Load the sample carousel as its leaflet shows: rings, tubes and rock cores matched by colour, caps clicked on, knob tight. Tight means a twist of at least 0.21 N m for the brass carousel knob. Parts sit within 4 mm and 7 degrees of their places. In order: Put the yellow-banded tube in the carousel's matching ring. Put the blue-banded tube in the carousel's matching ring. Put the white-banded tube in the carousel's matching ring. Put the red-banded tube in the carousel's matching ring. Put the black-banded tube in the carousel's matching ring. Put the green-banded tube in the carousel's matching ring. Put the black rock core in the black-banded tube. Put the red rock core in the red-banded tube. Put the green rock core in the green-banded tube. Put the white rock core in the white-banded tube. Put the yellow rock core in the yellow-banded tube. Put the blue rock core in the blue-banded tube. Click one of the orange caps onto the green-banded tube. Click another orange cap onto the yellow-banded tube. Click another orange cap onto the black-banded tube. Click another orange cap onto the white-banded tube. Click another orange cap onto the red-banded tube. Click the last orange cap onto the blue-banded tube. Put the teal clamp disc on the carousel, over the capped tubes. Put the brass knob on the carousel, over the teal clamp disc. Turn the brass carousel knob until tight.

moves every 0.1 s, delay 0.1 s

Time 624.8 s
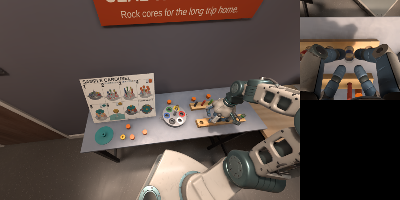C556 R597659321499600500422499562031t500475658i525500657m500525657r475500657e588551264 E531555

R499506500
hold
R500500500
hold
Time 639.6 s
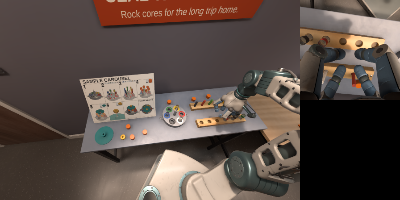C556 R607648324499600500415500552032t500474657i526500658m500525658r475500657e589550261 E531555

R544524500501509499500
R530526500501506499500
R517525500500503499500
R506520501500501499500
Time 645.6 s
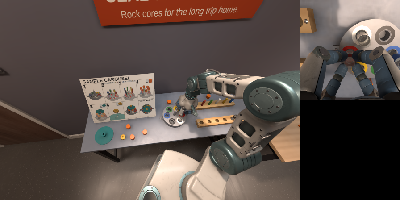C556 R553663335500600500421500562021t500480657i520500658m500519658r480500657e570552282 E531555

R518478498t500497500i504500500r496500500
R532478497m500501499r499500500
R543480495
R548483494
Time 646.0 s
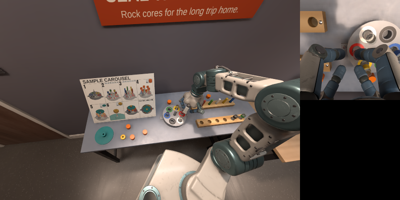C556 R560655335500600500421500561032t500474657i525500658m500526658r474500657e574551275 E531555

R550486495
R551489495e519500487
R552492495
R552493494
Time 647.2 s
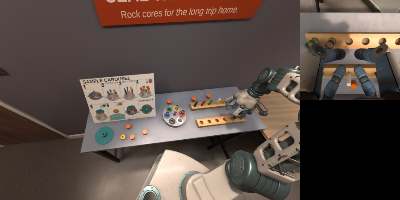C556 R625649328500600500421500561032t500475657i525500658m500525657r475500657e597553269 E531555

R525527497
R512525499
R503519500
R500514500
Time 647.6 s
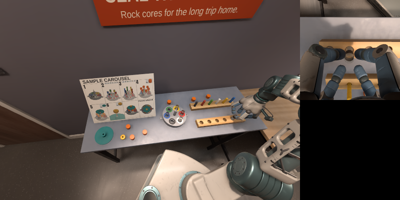C556 R637659326500600500421500561032t500475657i525500658m500525657r475500657e604557274 E531555

R500507500
hold
hold
hold
Rt500504500i495500500m500496500r505500500
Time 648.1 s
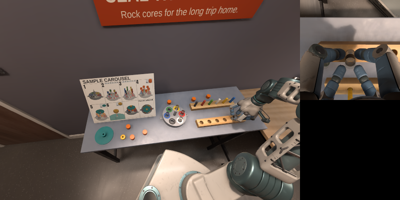C556 R637663326500600500421500562032t500475657i525500658m500525657r475500657e605558275 E531555

hold
Rt500504500i495500500
Rt500504500i494500500m500496500r505500500
Rt500504500i495500500m500496500r505500500
Rt500504500i494500500m500496500r505500500
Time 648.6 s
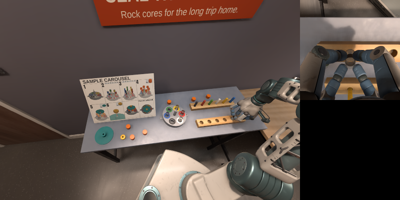C556 R637663326500600500421500562023t500479657i520500658m500521657r480500657e605558275 E531555

Rt500505500i499500499m500501500r499500500
Rt500502499i495500498m500497499r504500498
Rt500505497i489500494m500490495r511500494
Rt500507495i484500492m500484492r517500492
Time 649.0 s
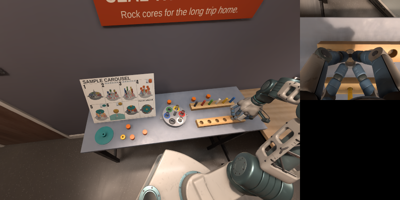C556 R637663326500600500421500562019t500483658i518500658m500520658r481500658e605558275 E531555

R500498500t500509495i483500491m500484492r517500492
R500489500t500508496r516500492
R498477500500501500500
R491463500500502500500
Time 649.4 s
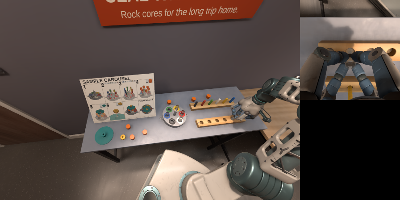C556 R637660326500600500421500562016t500483656i517500658m500518657r482500657e605558274 E531555

R483455499500503500500
R470456498500504500500
R459463498500505501500
R452471498499507501500
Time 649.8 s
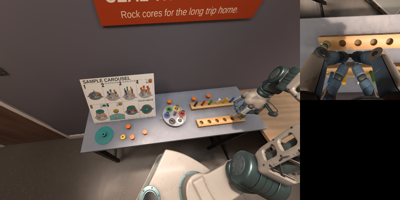C556 R628642326501600501425500566016t500483656i517500658m500518657r482500657e597553266 E531555

R448477498499508501500
R445483498499508501500
R443487497499508501500
R443491497499508501500e488499486
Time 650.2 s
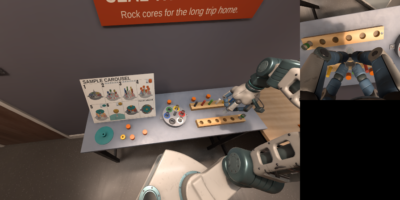C556 R606633325500600501433500574016t500483656i517500658m500518657r482500657e587550258 E531555

R442494497500508501500
R443497497500508501500
R442500498499508501500
R442504497499508501500
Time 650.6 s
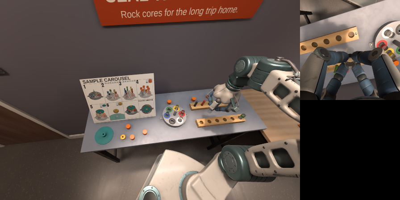C556 R582631324501600501442500581016t500483656i517500658m500518657r482500657e582549253 E531555

R442507497500508501500
R443510497500508501500
R444515498499508501500
R447521497499508501500
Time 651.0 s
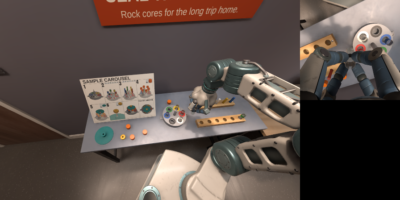C556 R558634323501600500452500588016t500483656i517500658m500518657r482500657e579550255 E531555

R451526497500507501500
R459532498500506501500
R468536499500504500500
R481533499500502500500
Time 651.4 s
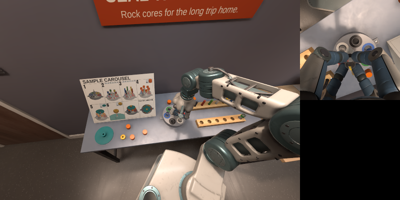C556 R539646322501600500462501592016t500483656i517500658m500518657r482500657e572549265 E531555

R492525499501501501500
R499513499
hold
hold
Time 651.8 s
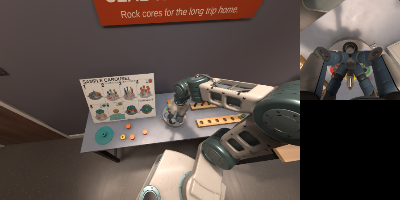C556 R535655321500600500463500593016t500483656i517500658m500518657r482500657e567549271 E531555

R500502501
R500505501
R500510500
R501513500
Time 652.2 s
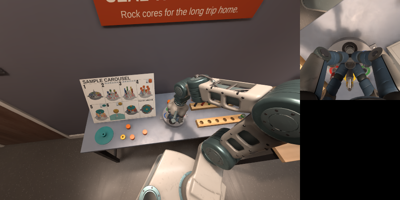C556 R535656322500600500463500593016t500483656i517500658m500518657r482500657e567549271 E531555

R501513500t500507497i484501492r516501492
R500511500i484501492r516501492
R500509500i484501492r516501492e500502508
R500507500i484501492r516501492
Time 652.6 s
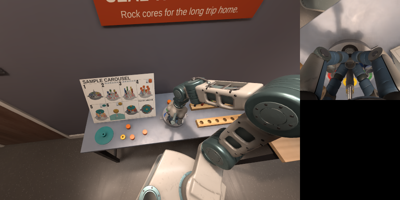C556 R535662322500600500463500593016t500483657i517500658m500518657r482500657e565550275 E531555

Ri484501492r516501492
Ri484501492r516501492
Ri484501492r516501492
Ri484501492r516501492
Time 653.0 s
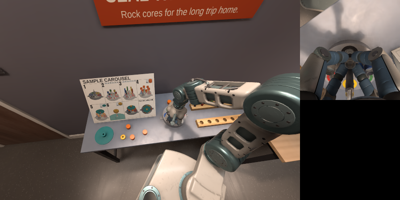C556 R535663322500600500463500593016t500483657i517500658m500518657r482500657e565550276 E531555

Rt500505498i488501494m500489495r512501494
R500501500t500502499i496500498m500496498r504500498
Rt500499500i501500500m500501500r499500500
Rt500497500i503500500m500503500r497500500
R500499500t500495500i505500500m500505500r495500500
R501491500t500493500i508500500m500507500r493500500
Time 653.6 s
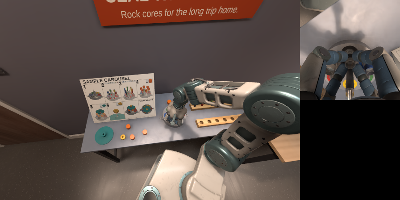C556 R535663322500600500463500593021t500481657i520500658m500521657r480500658e565550276 E531555

R503479500i506500500m500504500r495500500
R512468499500499500500i503500500
R523463497500497500500t500499501
R535466496499495500500
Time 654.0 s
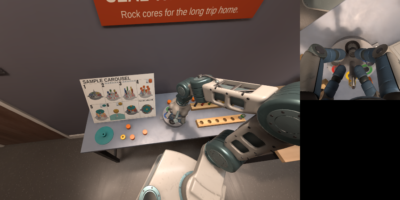C556 R539653321500600501462499592032t500475657i526500658m500525657r475500657e569549271 E531555

R544472496499494500500
R549479497499494500500
R552484497500494499500
R553488498500493499500
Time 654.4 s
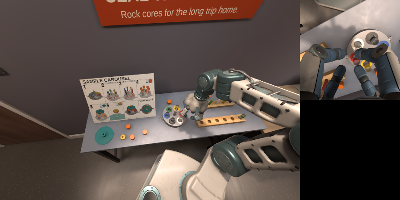C556 R557642320499600500454500589032t500474658i526500658m500525657r474500657e579549258 E531555

R553491499500493499500
R553495500499493499500
R553497501500493499500
R554499502500493499500
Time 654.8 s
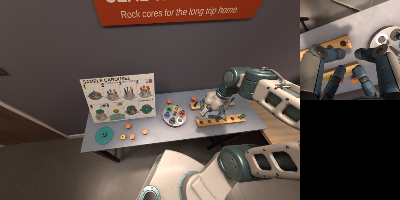C556 R580639319500600500445500583032t500474658i526500658m500525657r474500657e583549252 E531555

R554500502500494499500
R553503503500494500500
R553504505500493500500
R553506506500493499500
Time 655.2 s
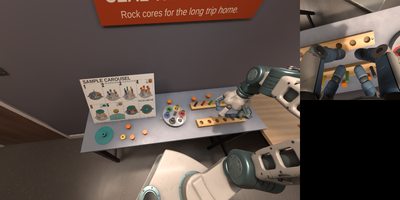C556 R603639320499600500437500578032t500474658i526500658m500525657r474500657e586549254 E531555

R553508506501493499500
R552511507501493499500
R552513508501494499500
R550516509500494499500
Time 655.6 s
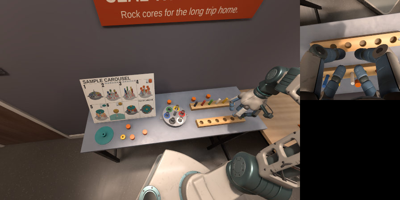C556 R625643323499600500429499570032t500474658i526500658m500525657r474500657e594551262 E531555

R548519510500494499500
R545524510501494499500
R539529509501495499500
R526529506501497499500
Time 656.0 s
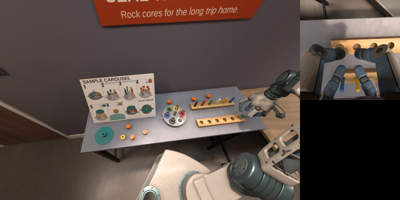C556 R645652326499600500423499564032t500474658i526500658m500525657r474500657e606557271 E531555

R513527504
R504521503
R500514501500500499500
R499507501
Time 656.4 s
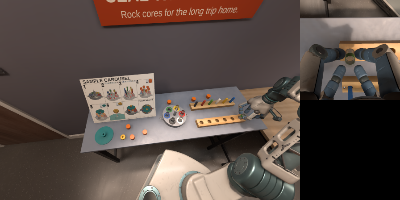C556 R651662328499600500422499562032t500474658i526500658m500525657r474500658e612562277 E531555

hold
hold
hold
Rt500506500i494500500m500496500r505500500
hold
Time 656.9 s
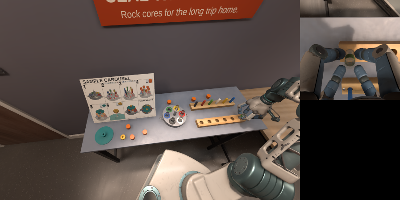C556 R650663328500600500422500562032t500475658i526500658m500525657r474500657e612563278 E531555

Rt500506500i494500500r505500500
Rt500506500i494500500m500496501r505500500
Rt500506500i494500500m500496501r505500500
Rt500506500i494500500m500495500r505500500
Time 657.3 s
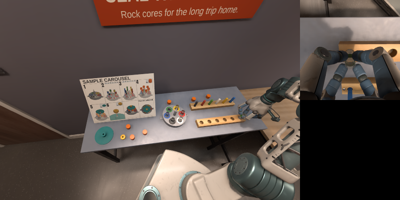C556 R650663328500600500422500562020t500482658i519500658m500521658r480500658e612563278 E531555

Rt500503498i496500498m500497498r504500498
Rt500506496i490500494m500491495r510500495
Rt500510494i485500491m500485492r515500492
Ri484500491m500484492r516500492
R500494500t500510495
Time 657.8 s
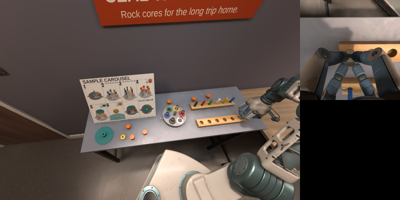C556 R650663328500600500422500562017t500484657i517500658m500520657r481500658e612563278 E531555

R500484500
R496472500500499500500
R489461501500498500500
R479458503500497500500
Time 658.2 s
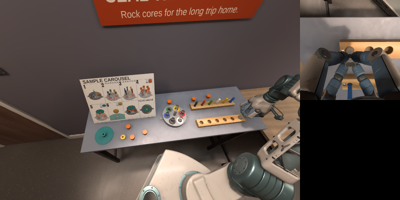C556 R650657328500600500421500562016t500484657i517500657m500519657r482500658e610561276 E531555

R467462505500496500500
R458469506499495500500
R453474506499494500500e478491488
R450480507500493501500
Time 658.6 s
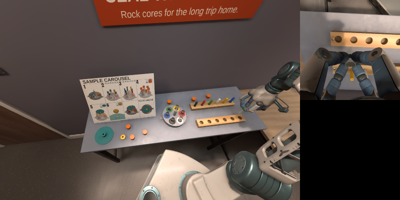C556 R637641330501600500418500557016t500484657i517500657m500519657r482500658e601555270 E531555

R449484506500493501500
R447488507499493501500
R447490508499494501500
R448492507500494501500
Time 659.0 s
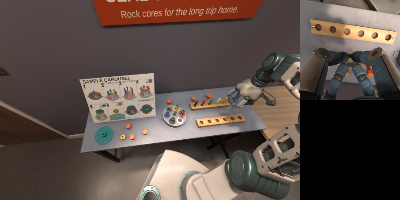C556 R616633332501600500413500549016t500484657i517500657m500519657r482500658e592552266 E531555

R447495507500493500500
R446497507500493500500
R446499507500493501500
R447501507500493501500
